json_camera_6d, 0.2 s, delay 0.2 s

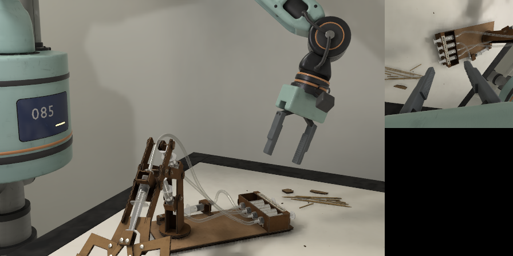R 171 53 812, -35 93 8, -86 -29 -42, 60. Camera 356, 1 -97 -23
{"arm": {"position": [0.171, 0.053, 0.812], "rotation": [0.372, 0.214, -0.903, -0.860, -0.286, -0.422], "gripper": 0.060}}

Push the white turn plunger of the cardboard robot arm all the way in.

{"arm": {"position": [0.170, 0.046, 0.813], "rotation": [0.371, 0.216, -0.903, -0.859, -0.289, -0.422], "gripper": 0.060}}
